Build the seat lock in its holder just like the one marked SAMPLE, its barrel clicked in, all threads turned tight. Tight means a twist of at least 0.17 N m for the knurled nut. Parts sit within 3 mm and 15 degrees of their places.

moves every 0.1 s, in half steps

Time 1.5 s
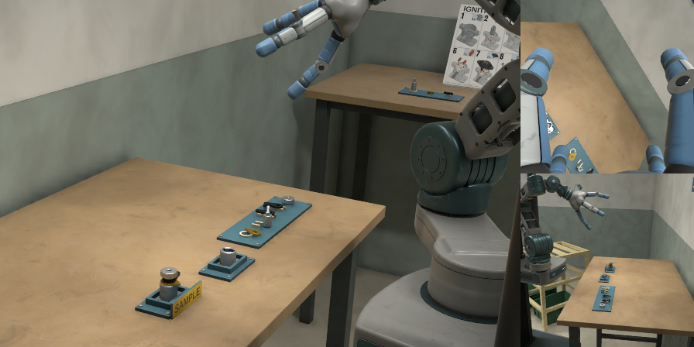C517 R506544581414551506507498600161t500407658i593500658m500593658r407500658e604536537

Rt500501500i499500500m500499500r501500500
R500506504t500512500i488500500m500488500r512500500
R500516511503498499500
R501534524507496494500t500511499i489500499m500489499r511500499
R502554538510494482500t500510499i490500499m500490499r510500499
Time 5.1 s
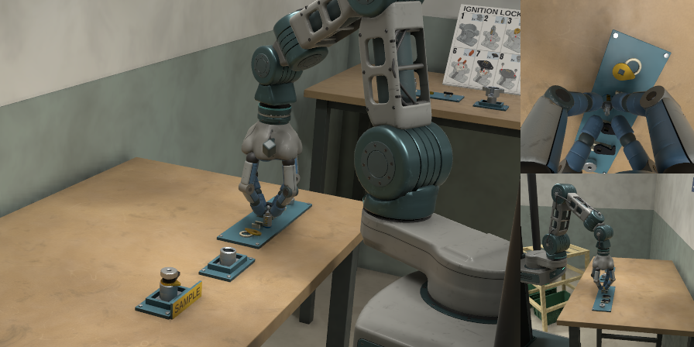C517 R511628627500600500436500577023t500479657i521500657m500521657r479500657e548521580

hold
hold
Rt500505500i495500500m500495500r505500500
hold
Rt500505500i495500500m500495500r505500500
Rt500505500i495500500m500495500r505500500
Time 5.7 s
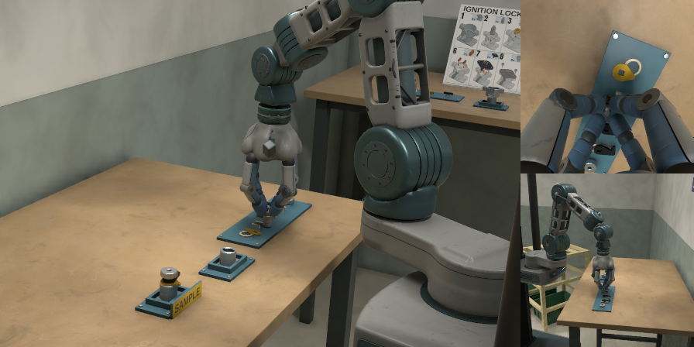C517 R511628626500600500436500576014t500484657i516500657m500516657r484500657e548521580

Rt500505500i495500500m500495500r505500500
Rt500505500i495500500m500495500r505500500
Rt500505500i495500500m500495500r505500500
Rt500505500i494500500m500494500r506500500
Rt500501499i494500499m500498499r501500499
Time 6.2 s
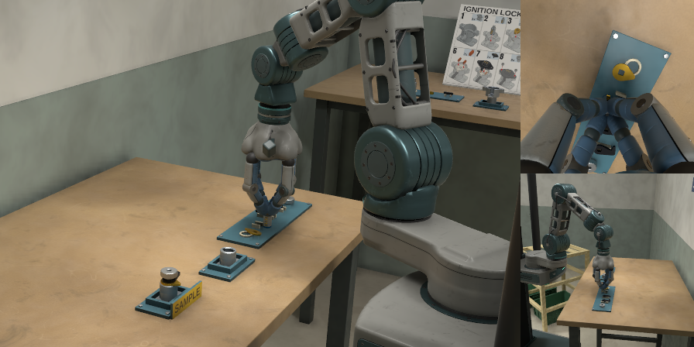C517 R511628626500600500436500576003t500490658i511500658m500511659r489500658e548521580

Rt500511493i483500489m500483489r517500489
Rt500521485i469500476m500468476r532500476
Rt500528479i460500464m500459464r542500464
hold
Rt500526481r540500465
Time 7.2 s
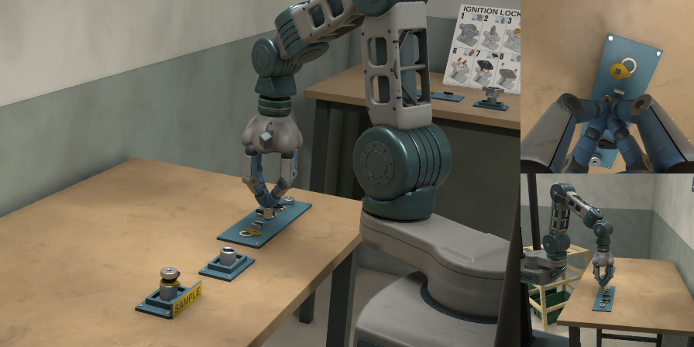C517 R510623625500600500444500583000t500492656i508500657m500509657r491500657e549521577

R483464454500562500500
R478470439500570500500
R475478431498572499500
R473484430498572499500
R474488428500570500500
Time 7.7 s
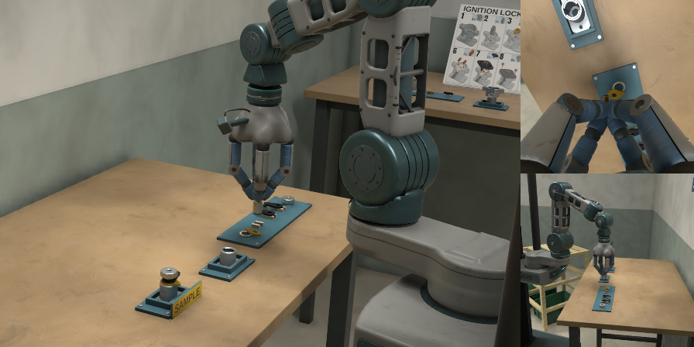C517 R505616610500600500501500600000t500492656i508500657m500509657r491500657e549519563

R474492428500570500500
R474494426498570499500
R474500428498570499500t500525483
R474504428500570500500
R476508433500568500500
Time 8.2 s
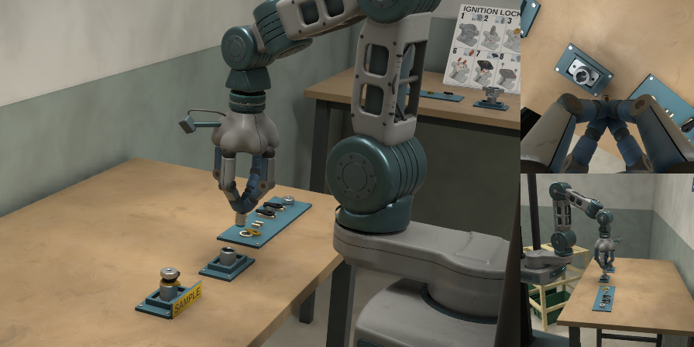C517 R498615591500600500560500580000t500492656i508500657m500509657r491500657e548519549

R479512441500562500500
R485516459500548500500
R491518475500530500500
R496514490498514499500
hold
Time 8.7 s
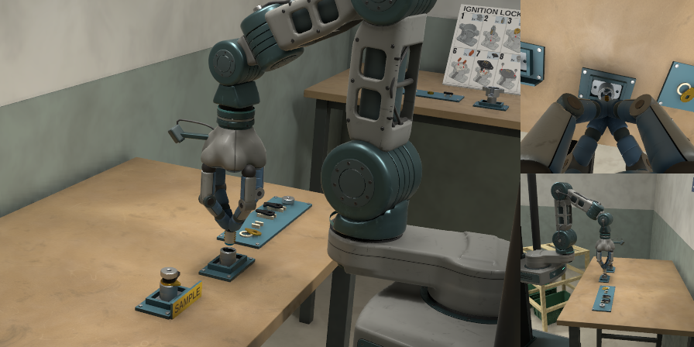C517 R494619581500600500585500553000t500492656i508500657m500509657r491500657e545519544

hold
hold
R500500500502502501500
R500504500502506501500
R500508500501510503500
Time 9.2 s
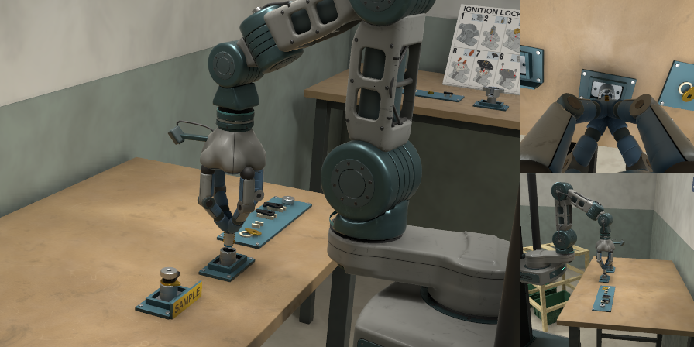C517 R494620581500600500586500551000t500492656i508500657m500509657r491500657e545519544

R499512502499510502500m499460464r540500464
R499512502500504500500
R500512500
R501510498m499460465
R500510500m499460465
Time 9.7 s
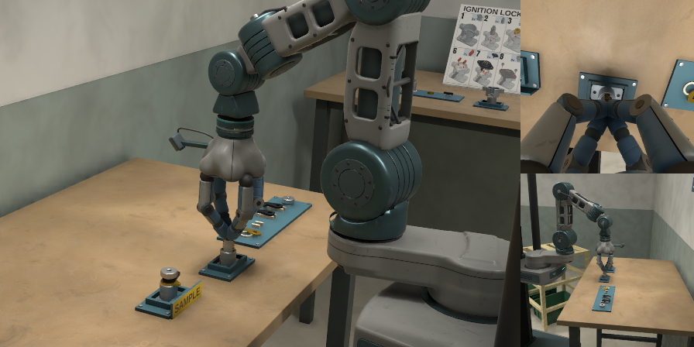C517 R494623581500600500588500548000t500492656i508500657m500509657r491500657e543519545

R498512499m499460465
R498512499m499460465
R501512498m499460465
R500498500m499460465r540500465
Rm499460465
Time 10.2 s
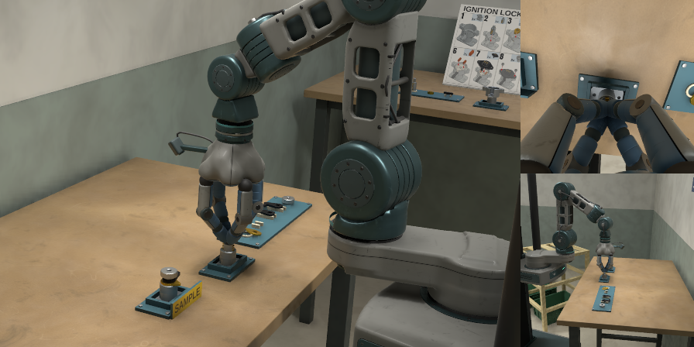C517 R494624581500600500588500548000t500492656i508500657m500509657r491500657e542519546

R500496500m499460464
Rm499460464
Rm499460464
Rm498460464
R500500500m498460464
R500504500m498460464
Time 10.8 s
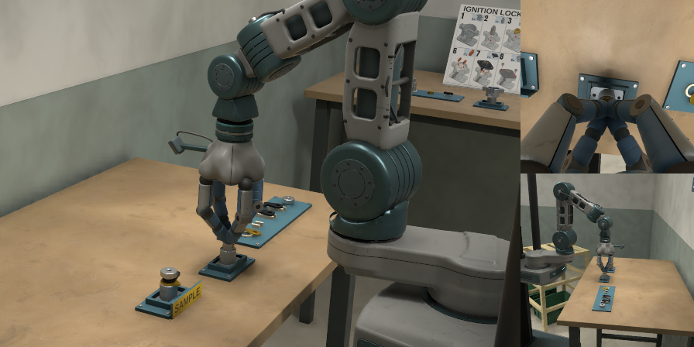C517 R494624581500600500588500548000t500492656i508500657m500509657r491500657e542519546

R500508500m498460464
R500512500m498460464
R500512500t499525483m498460465
R500514500t499525483m498460465
R502516501t499525483m498460465
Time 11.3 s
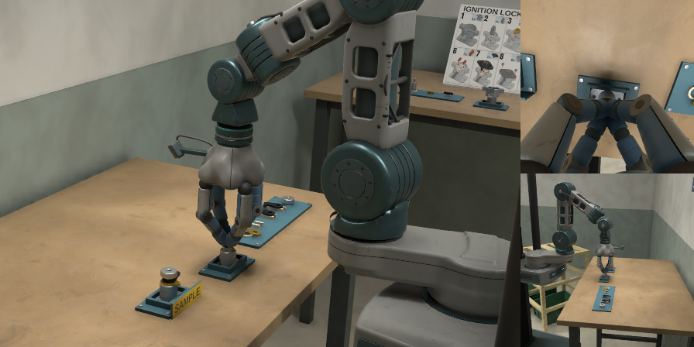C517 R494626581499600501588500548000t500492656i508500657m500509657r491500657e541519546

R502520501t499525483m498460465
R502522501t499525483m498460465
R500522500t499525483m498460465
R500520500t499525483m498460465
R502524501t500527481m500461466
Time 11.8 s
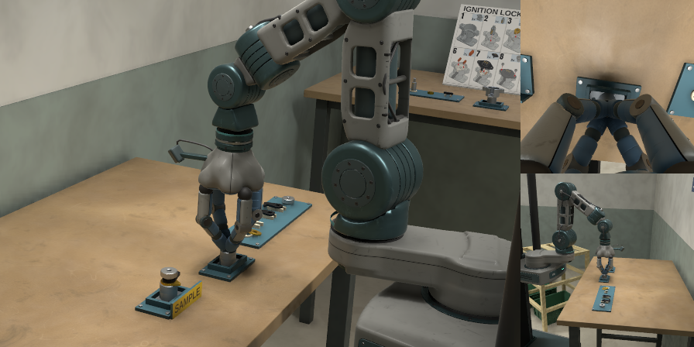C517 R494628581499600501588500548000t500492656i508500657m500509657r491500657e540519547

R499500502
R500500500
hold
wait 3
Rt500519487i466500474m500462468r537500470
Rt500510494i485500491m500480487r514500492
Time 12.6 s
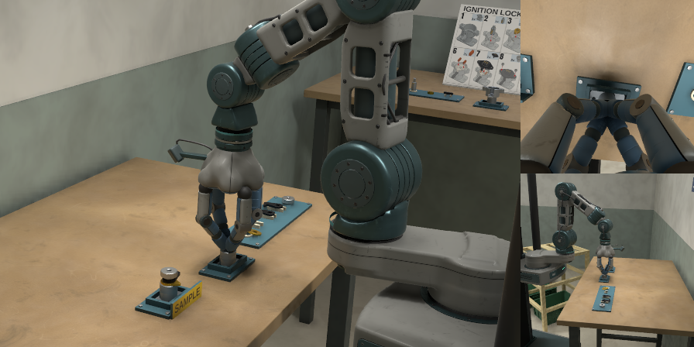C517 R494628581500600500588500548000t500491656i508500657m500509657r491500657e540519547

Rt500481507i535500509m500516506r466500509
Rt500435507i591500498m500555508r410500498
Rt500426504i609500484m500575503r392500484
Rt500439495i587500474m500563499r414500474
Rt500471493m500538495
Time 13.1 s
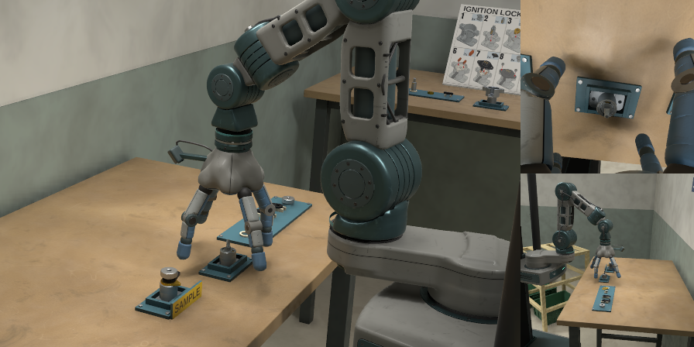C517 R494628581500600500588500548142t500416661i613500647m500577663r388500647e540519547

Rt500486495m500522494r481500486
Ri507500494r494500495
R502496501t500504499m500501497r497500497
R502484501t500511499m500491498r499500499
R501468503501500503500t500511500
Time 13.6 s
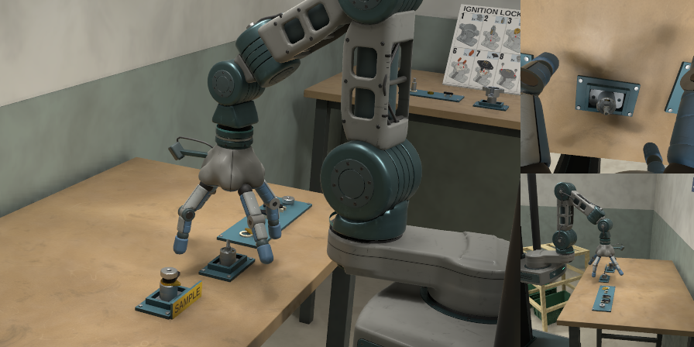C517 R494627581500600500588500548155t500413658i624500638m500587658r377500638e541519547

R504444506506500507500t500511499m500490499
R509424515515500517500t500512500m500489500
R514424528528500531500t500512500m500488500
R521438539537498537500t500512500m500488500
R520458545535498530500t500512500m500489500e558530423
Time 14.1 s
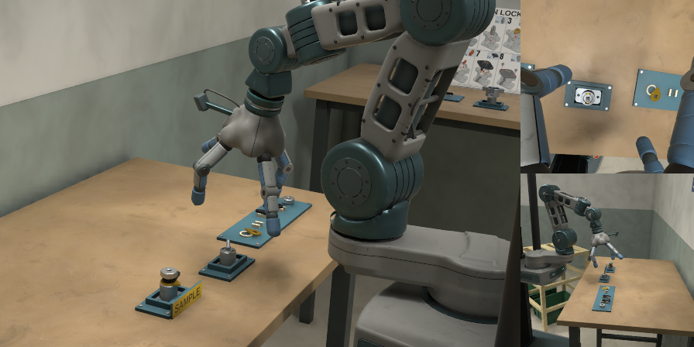C517 R497609589477595521586510550117t500433657i624500638m500569658r376500638e561523531

R517474548527500518500t500512500m500488500e497514425
R516482550524500510500t500512500m500488500e459500433
R521492563516500498500t500512500m500488500e439484479
R531504582505500487500t500512500m500488500e435472540
R526524587483500473500t500512500m500488500e434470607
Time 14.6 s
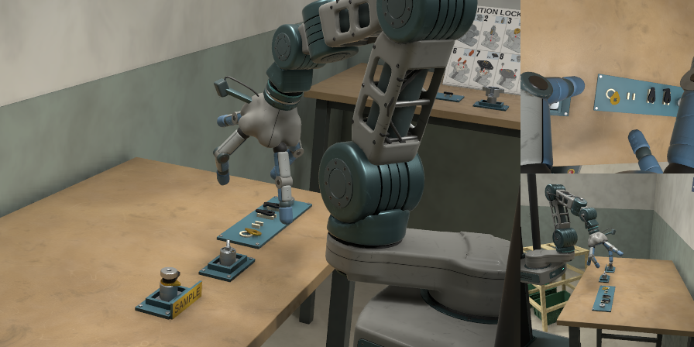C517 R502607606477592532585503552081t500452658i624500638m500552658r376500638e552522523

R522536577461500464500t500512500m500488500
R515546558454500465500t500512500m500488500
R511552541457500473500t500505500m500487500
R506548522472500484500t500505500m500489500
R502536510t500503500m500494500
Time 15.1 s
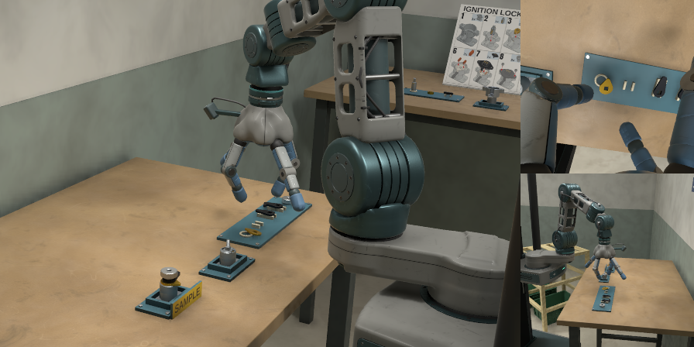C517 R506618616499600501586500552053t500464658i624500638m500536658r376500638e537521559

R502520501t500503499m500497499
Rt500503499i498500502m500497499r504500503
Rt500501500i499500500m500499500r500500501
Ri500500499
Ri501500499
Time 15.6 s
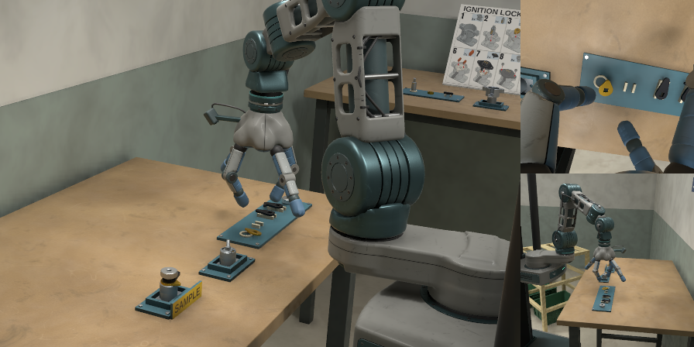C517 R506620616499600501586500552046t500468657i623500639m500533657r377500639e537521560

R500504500499500502500t500508500m500491500r499500499
R502512501496500505500t500512500m500488500
R504526502491500511500t500512500m500488500
R503540503488500519500t500501499m500498499
R503546503489500521500t500502499i497500503m500496498r502500502
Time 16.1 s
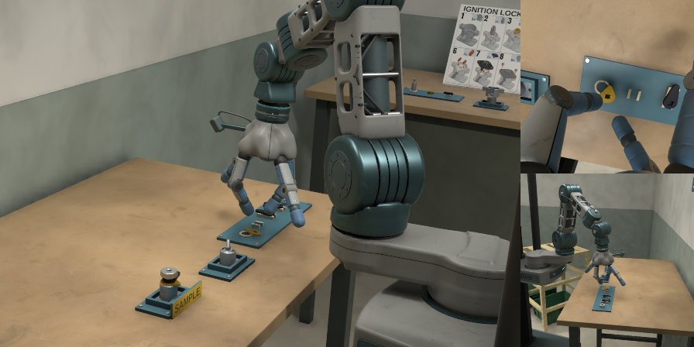C517 R506627617490599494585511551026t500478657i624500638m500522657r376500638e538522565

R502540501490500518500t500501500i499500500m500499500r501500500
R502528501493500512500t500504500i498500502m500496499r501500501
R498520499t500502500i497500503r502500502
R498516499i496500504r503500502
R496512498r503500502
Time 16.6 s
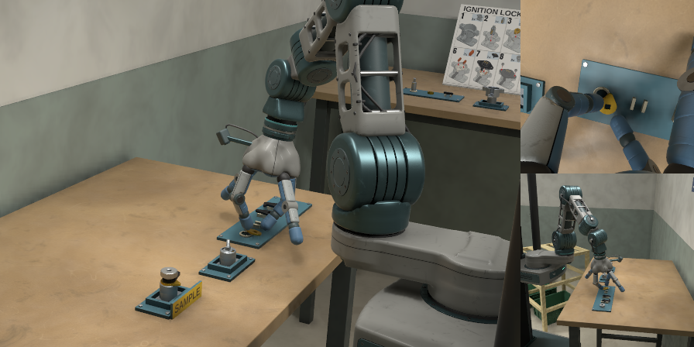C517 R506633617483598490584520551020t500481657i621500641m500519656r378500640e539523572

R499508497i499500501r503500502
Rr504500504
R500502500r503500503
Rr503500503
Rr501500500
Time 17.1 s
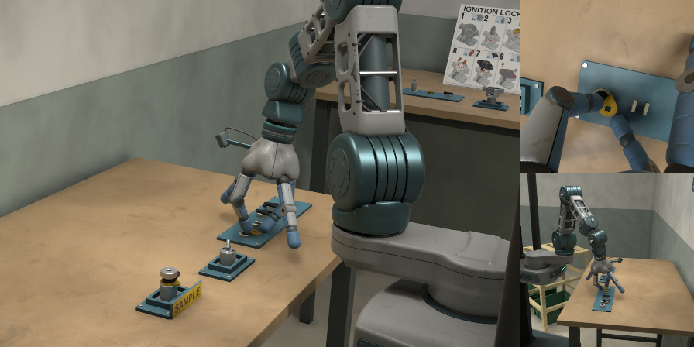C517 R506634616483598490584520551019t500481657i619500643m500519656r383500644e538524573

Rr498500498
Rr498500498
Rr501500501
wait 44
Rt500503501i505500495m500498502r492500493
hold
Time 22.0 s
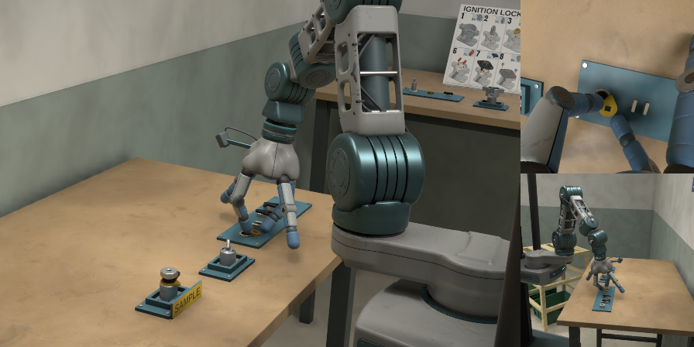C517 R506634616483598490584520551019t500481657i619500642m500519656r384500645e538523573

Rt500504500i504500496m500498501
Rt500505500m500495500
Rt500505500m500495500
Rt500505500m500495500
Rt500506500m500495500
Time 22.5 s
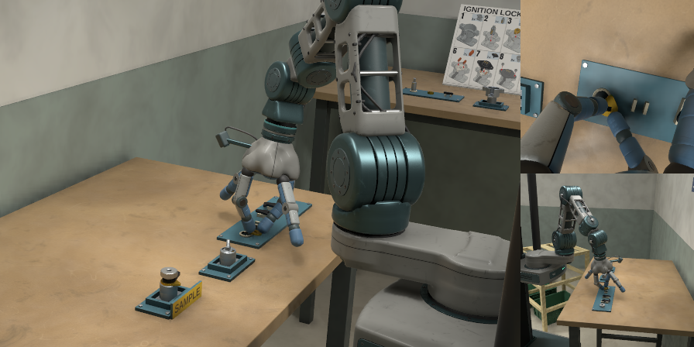C517 R506634616483598490584520551007t500488658i624500638m500513658r376500638e538523573

Rt500505500m500499500
Rt500502499m500496498
Rt500505496i497500503m500491495r504500503
Rt500507494i494500505m500486492r507500506
Rt500508495i493500506
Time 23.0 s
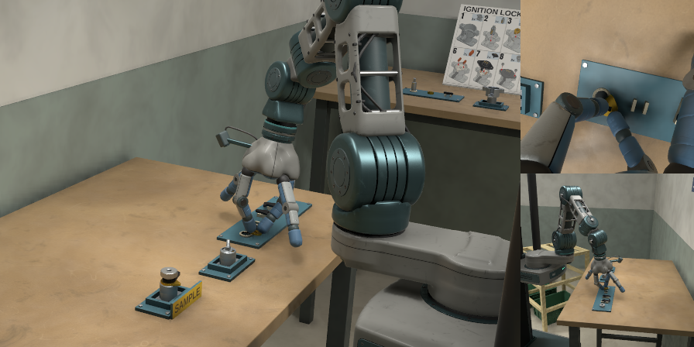C517 R506634616483598490584520551006t500489657i620500641m500513658r380500642e538523573

Ri493500505r507500505
Ri493500505r507500505
R500498500i493500505r507500505
R500488500i493500505r507500505
R498478499502492501500i493500505r507500505
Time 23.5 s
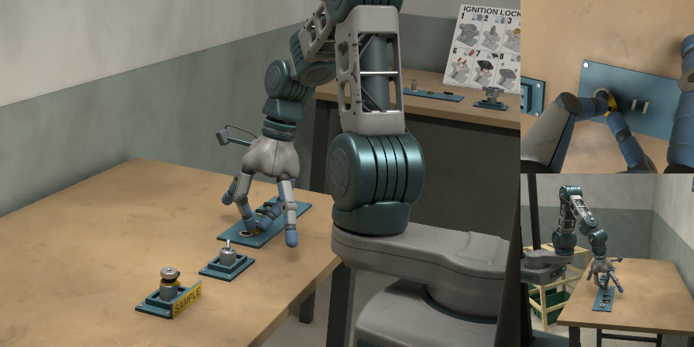C517 R506633616483598490584519551006t500489657i611500648m500513658r389500648e539523572

R500468496506474502500i493500504r507500504
R497464492507454503500i493500504r507500504
R495464485509440504500i492500504r508500504
R491468479512430503500r507500504
R491472475514426504500i494500503
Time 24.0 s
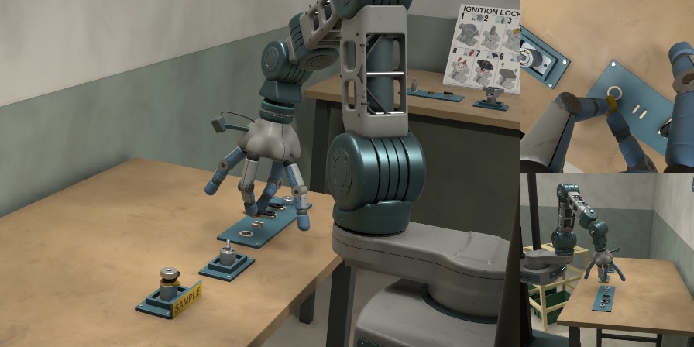C517 R505624613485598491549515586006t500489657i601500654m500513658r400500655e541521565

R490478472514426504500
R490480472512426503500
R489484469511426500500
R489486469511426500500
R487488469511426500500
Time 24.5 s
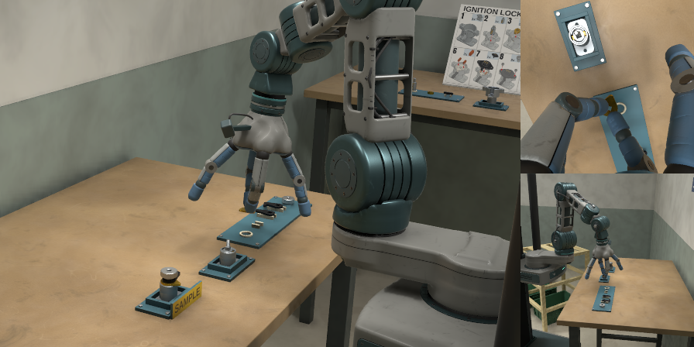C517 R502619605489599493484505599006t500489657i598500655m500513658r402500656e542519557

R488488467511426500500
R488490467509426499500
R488492467509426499500
R490496468507426499500
R488496467507426499500
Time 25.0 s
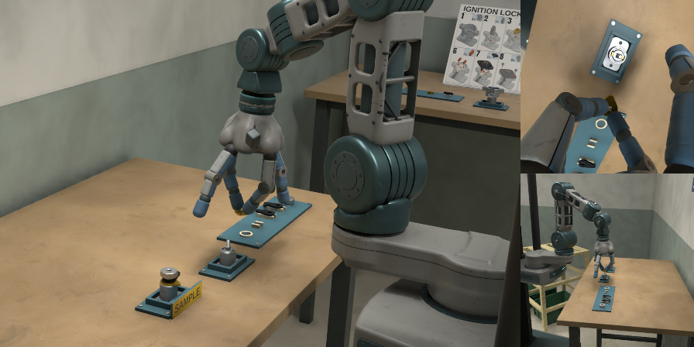C517 R499617597493600495431498572006t500489657i598500655m500513658r402500656e545519551

R488496467508426497500
R488498467508424497500
R488500467505424498500
R487502469503426497500
R489504469503426497500e501500492
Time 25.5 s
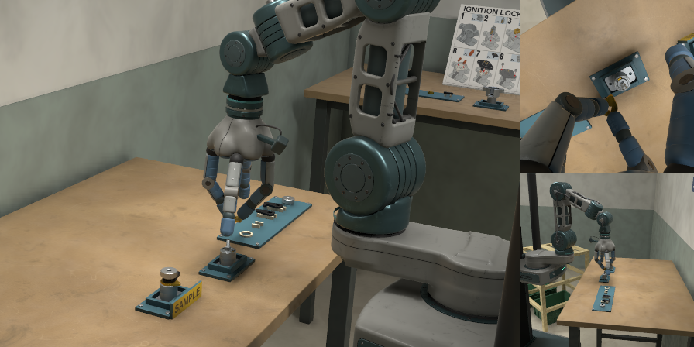C517 R496617588498600498400498506006t500489657i598500655m500513658r402500656e547519549

R489506469503426497500
R491508470503428497500
R492510477503434499500
R494512482501448498500
R496514490500468500500
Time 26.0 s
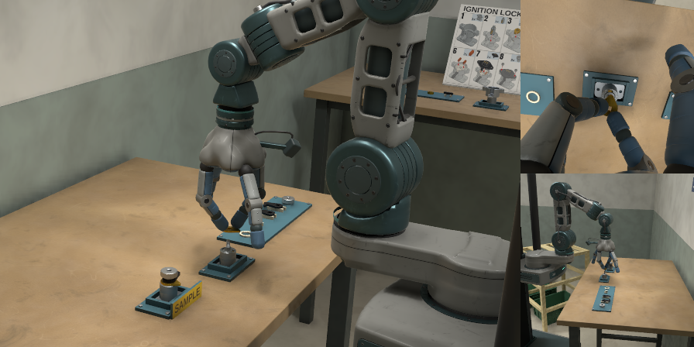C517 R494620582501600499413500451006t500489657i598500655m500513658r402500656e547519549

R498512495500484500500
R499506497
hold
R500500500500500500500
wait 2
R500504500500498500500
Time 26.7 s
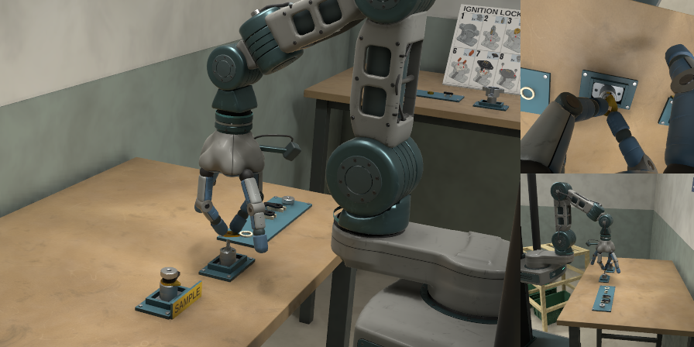C517 R494621581500600499415500447006t500489657i598500655m500513658r402500656e547519550

R500508500502496501500
R502510501502496501500
R502510501
R500512500
R500512500
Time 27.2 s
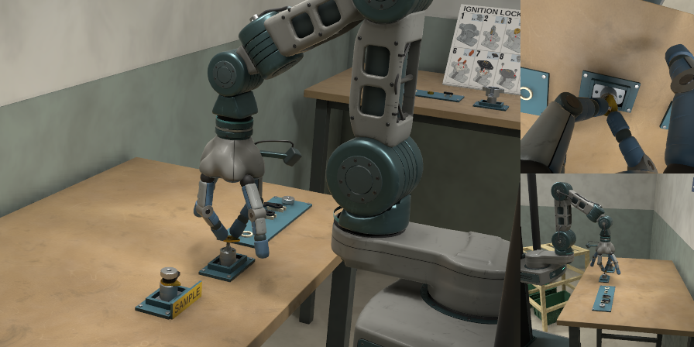C517 R494623582500600500416500445006t500489657i598500655m500513658r402500656e546519550

R501512498
R500512500
R500512500
R500512500
R500510500
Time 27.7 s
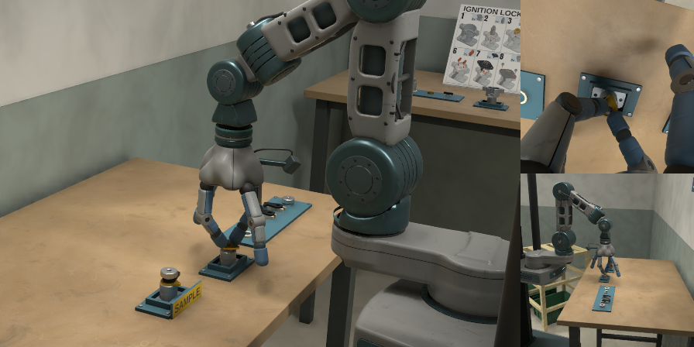C517 R494627581500600500416500445006t500489657i598500655m500513658r402500656e544519551

R500508500
hold
hold
hold
Rt500505497i508500496m500491495r492500496
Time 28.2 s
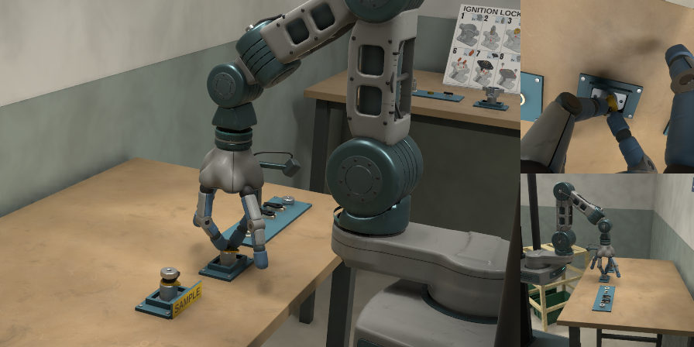C517 R494628581500600500416500445006t500488657i598500655m500513658r402500656e543519552

Rt500499499i515500491m500498498r485500491
Rt500496500i520500488m500503500r477500484
Rt500496500i516500490r482500487
Rt500496501i511500492m500504501r487500490
R500496500t500493500i508500493m500509500
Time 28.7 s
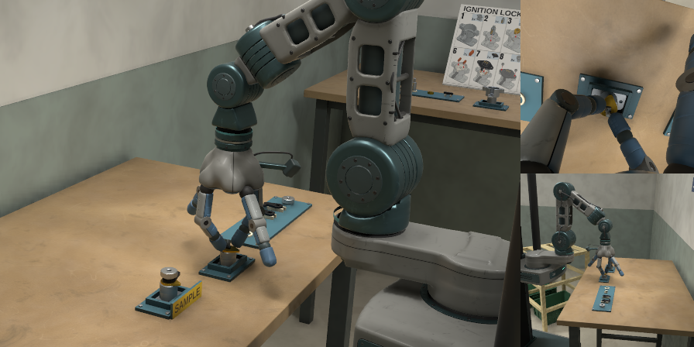C517 R494628581500600500416500445012t500484657i619500643m500515658r379500641e543519552

R500486500t500482500m500521499r496500497
R501470503501502503500t500481500m500520500
R505446513503510508500
R511430526509520515500
R516432544518528525500
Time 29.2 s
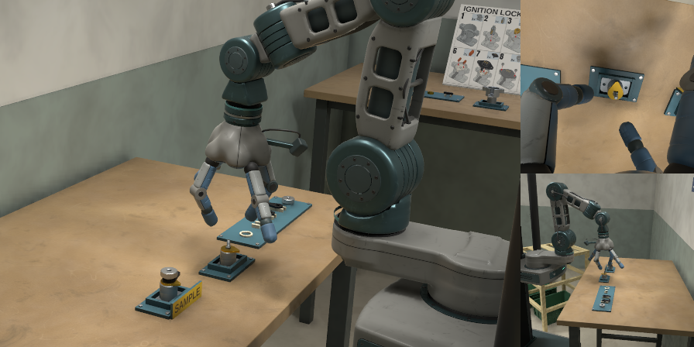C517 R495616585492600506412496454053t500464658i624500638m500536658r376500638e552519547

R520444556523530533500
R524458567527532535500e566524441
R525468575528534531500e532522435
R524478582525534523500e499512452
R525484586517534516500e485500485
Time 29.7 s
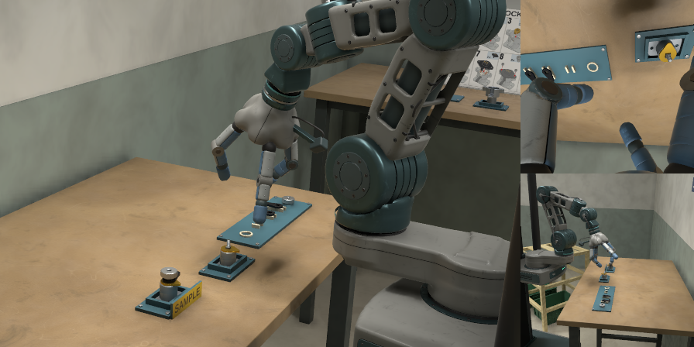C517 R500606605472590533405479478054t500464658i624500638m500537658r376500638e564524533

R529490592510534508500
R528496594505534504500
R526502593499536502500
R526508593493534501500
R526514593482532497500
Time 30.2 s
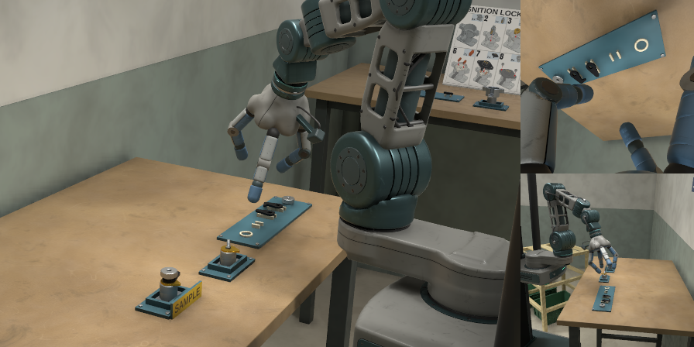C517 R507606627480590539403476506054t500464658i624500638m500537658r376500638e556520545

R525518591471532492500
R521524585460532487500
R518532577454530485500
R517540563455526488500
R512542548465520490500
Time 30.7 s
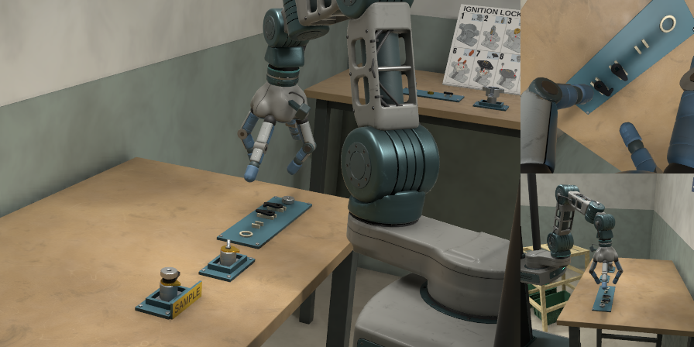C517 R513613647497600509407494537054t500464658i624500638m500537658r376500638e544522580

R507536529481512494500
R502526512
R501512503
hold
hold
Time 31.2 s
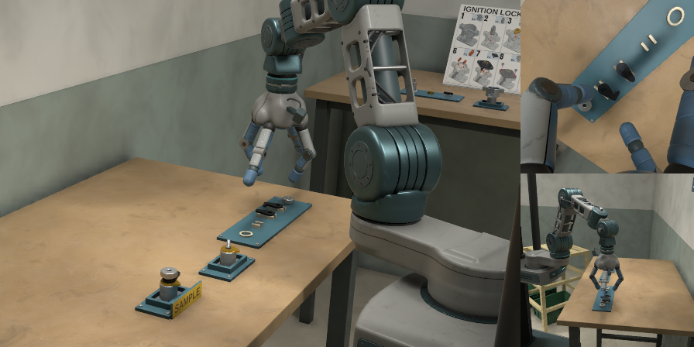C517 R514619650500600500409500543054t500464658i624500638m500537658r376500638e542526590

R500500500
Rt500501500m500498500
R498514499t500505500m500494500
R497536501500496500500
R497552501500494500500t500502499m500496499r501500501
R499556502t500503499i498500502m500496499r502500502
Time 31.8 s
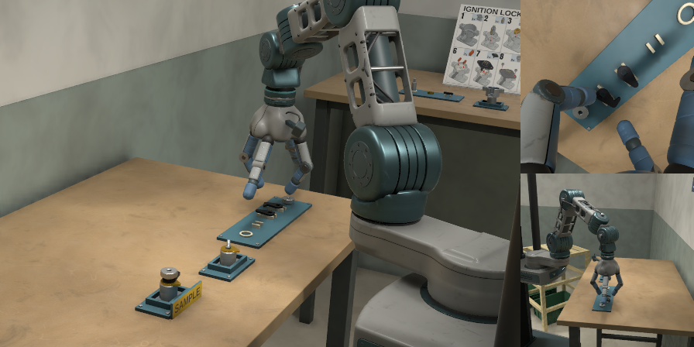C517 R514627651500600500408500540044t500468657i624500638m500531657r376500638e540528592

R500546500500498500500t500501500i500500499m500499500r501500500
R500532500500498500500r500500499
R500516500i501500499r499500499
hold
R500500500
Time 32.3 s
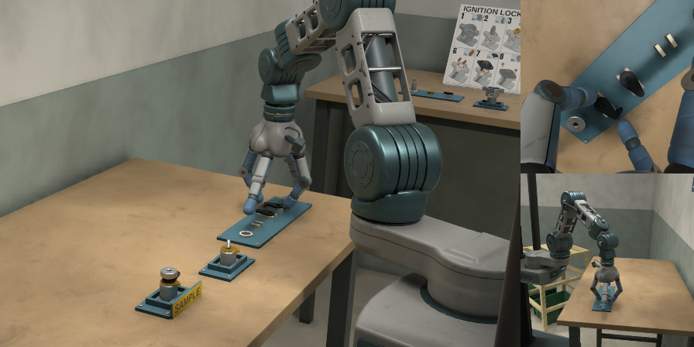C517 R514633651500600500408500539043t500469657i624500638m500531658r376500638e539529595

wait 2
Rt500505500m500495500
hold
R502500501t500505500m500495500
Rt500505500m500495500
Rt500505500m500495500
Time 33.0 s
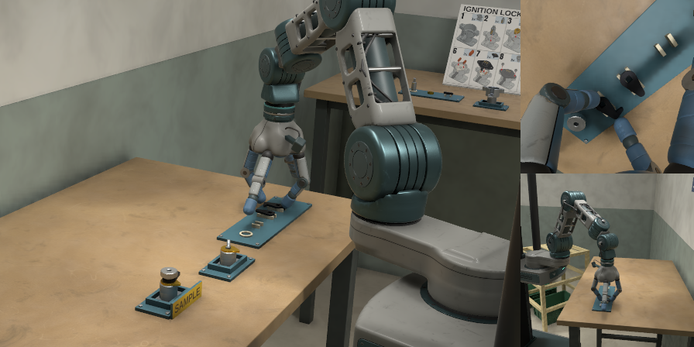C517 R514633651500600500408500539031t500475657i624500638m500525658r376500638e539529595

Rt500505500m500495500
Rt500505500m500500499
Rt500505500m500501500
Rt500505500
Rt500505500
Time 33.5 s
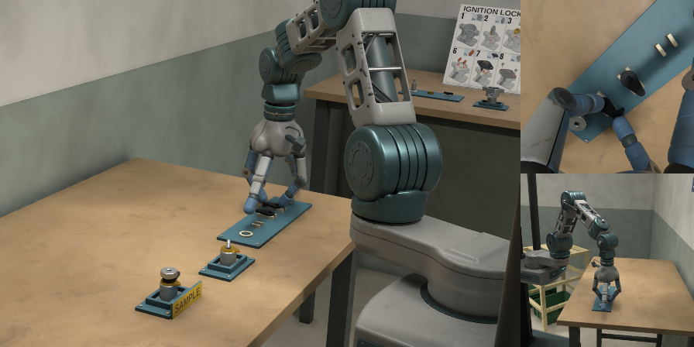C517 R514632651500600500408500539022t500482658i624500638m500524658r376500638e539529595

Rt500505500
Rt500502499m500497499
Rt500504497i497500503m500491496r504500503
Rt500507495i493500506m500485493r507500506
Rt500509495m500484493
